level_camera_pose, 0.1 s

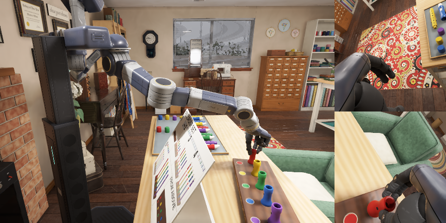R 363 409 776, 0 100 1, 86 0 51, 19, tips 15 27 124, 24 61 125, 6 61 125, -10 43 56, -22 42 51. L -309 164 1490, 0 100 0, -89 0 -45, 50, tips 15 -15 124, 24 -79 125, 6 -79 125, -10 -40 66, -22 -39 59. Base. Camera 496, 0 29 96, 100 1 0
R591602444500600501586500551019t500500500i500500500m500500500r500500500l500500500 L423541622500600500411500455050t500500500i500500500m500500500r500500500l500500500 B500500500

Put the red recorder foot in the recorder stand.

R591604444500600501586500551004t502514497i499494498m500494497 Lm501500500
